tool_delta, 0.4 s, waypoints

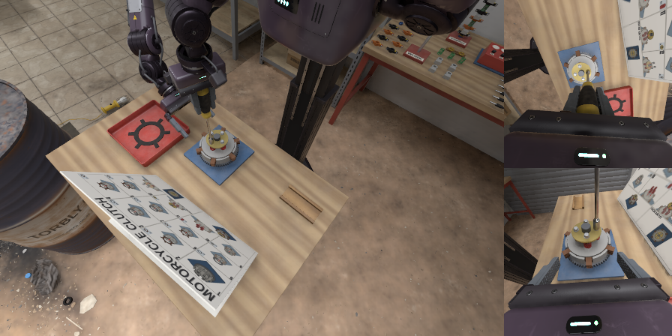R -153 603 488, 64 54 -55, -65 0 -76, 110. L -101 436 411, 0 100 0, -86 0 -52, 29. Base. Camera 1539, 4 88 47, 100 -4 0

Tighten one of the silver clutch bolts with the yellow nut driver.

R501500501 L500500492500499457471 B500500500
